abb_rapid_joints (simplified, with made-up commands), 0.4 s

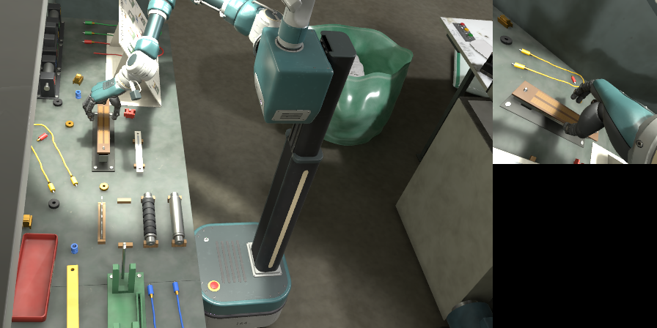R joints 97 43 -120 114 -139 61 -88, 546 -112 113, 3 -2 -100, 100 -2 3, 52, tips 15 13 125, 24 80 126, 7 80 126, -10 40 66, -22 40 59. Torso joints 743. Base. Camera 574 1259 1389, -25 -65 -72, -97 18 18
MoveAbsJ [96.6,43.2,-119.6,114.0,-139.4,60.7,-87.9], v10, fine, tool0;
g_MoveTo 52.0;
Set_thumb [14.8,13.1,124.6];
Set_index [24.1,80.4,125.8];
Set_middle [6.6,79.9,125.6];
Set_ring [-10.0,40.1,66.0];
Set_little [-21.7,39.5,59.2];
Set_torso [743.0];
Set_base [0.0,0.0,0.0];

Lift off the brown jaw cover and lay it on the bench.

MoveAbsJ [95.0,42.9,-120.7,113.4,-141.9,59.2,-86.1], v20, fine, tool0;
g_MoveTo 52.1;
Set_thumb [14.9,13.7,124.5];
Set_index [24.1,80.5,125.8];
Set_middle [6.6,80.1,125.7];
Set_ring [-10.0,40.2,65.5];
Set_little [-21.5,39.5,59.3];
Set_torso [740.2];
